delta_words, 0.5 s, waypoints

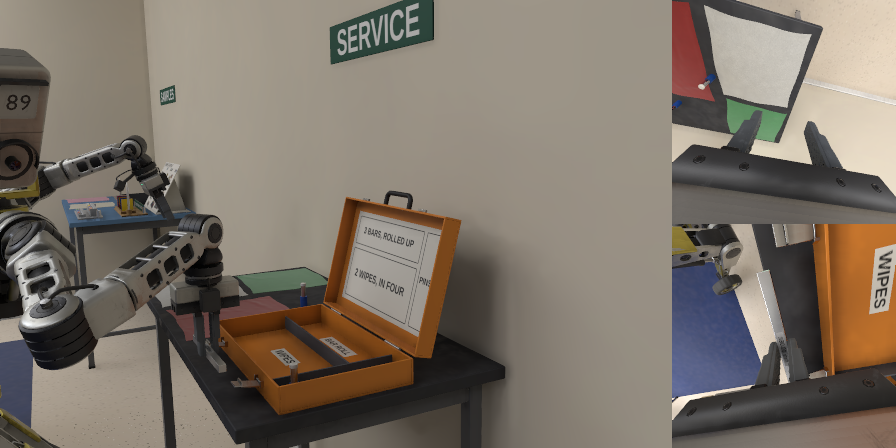R -238 381 1054, 0 100 0, 90 0 44, 12. L -489 235 1753, 34 93 16, -43 0 90, 60. Base. Camera 450, 0 16 99, 100 3 0

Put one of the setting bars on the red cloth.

R up 56 away 1 tipaway 0 close 12 L up 56 tipaway 0
